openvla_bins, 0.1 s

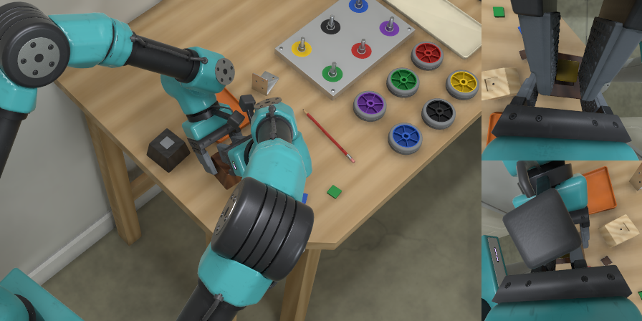R -19 -22 1543, -52 -11 85, 79 -45 43, 24. L -32 -6 1593, 39 84 37, -80 51 -32, 68. Camera 1461, 1 -52 -86

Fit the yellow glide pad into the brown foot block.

128 128 130 128 128 129 1 128 128 128 128 128 128 156
